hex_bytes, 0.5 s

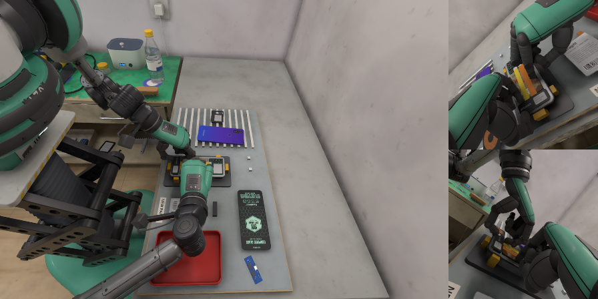R -60 487 338, -2 76 65, -1 -65 76, 0, tips 21 44 81, 18 46 124, 6 44 74, -10 40 66, -22 38 60. L -109 500 385, -4 100 0, -100 -4 -4, 8, tips 17 -30 107, 18 -62 107, 6 -44 70, -10 -41 62, -21 -40 56. Base. Camera 538, 5 75 66, 100 -6 0

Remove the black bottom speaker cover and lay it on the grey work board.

800800800800800800FFF8008008008047FD7FE8008008008008008008008008007FE8097D86308067FAFFF7F87F17F47F580E7F48008017E78017FB7EC7FD7F97F3800800800
